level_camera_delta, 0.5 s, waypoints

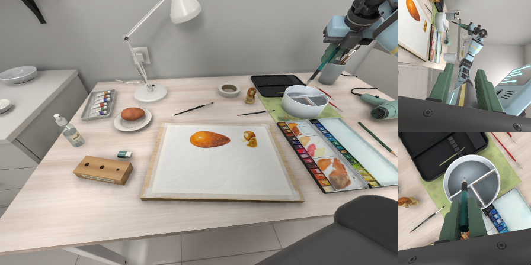R 424 198 545, 12 90 41, 97 -1 -26, 11. L -301 126 29, 81 6 59, 17 -98 -14, 32. Base. Head -21 45. Camera 438, 0 71 71, 100 0 0

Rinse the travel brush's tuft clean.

R500508504500500500489 L501500500500499501500 B500500500
